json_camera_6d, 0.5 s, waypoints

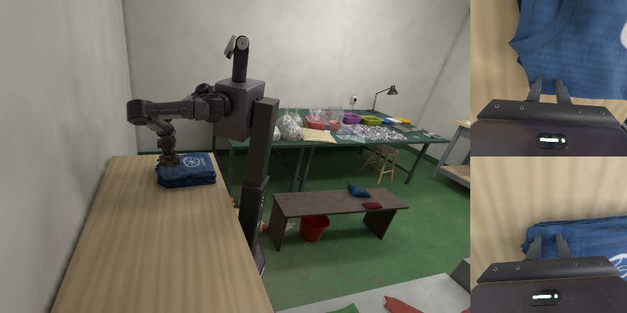R -452 0 1578, -9 89 45, 95 -7 32, 29. L -381 105 1392, -10 87 48, 95 -6 32, 27. Base. Camera 852, 9 -88 -46
{"right": {"position": [-0.452, 0.000, 1.578], "rotation": [-0.314, -0.456, 0.833, 0.946, -0.070, 0.318], "gripper": 0.029}, "left": {"position": [-0.381, 0.105, 1.392], "rotation": [-0.307, -0.482, 0.821, 0.946, -0.062, 0.318], "gripper": 0.027}, "base": [0.000, 0.000, 0.000]}

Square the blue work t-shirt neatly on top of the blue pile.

{"right": {"position": [-0.449, 0.001, 1.573], "rotation": [-0.314, -0.452, 0.835, 0.945, -0.064, 0.321], "gripper": 0.026}, "left": {"position": [-0.380, 0.105, 1.389], "rotation": [-0.308, -0.480, 0.822, 0.946, -0.063, 0.318], "gripper": 0.027}, "base": [0.000, 0.000, 0.000]}
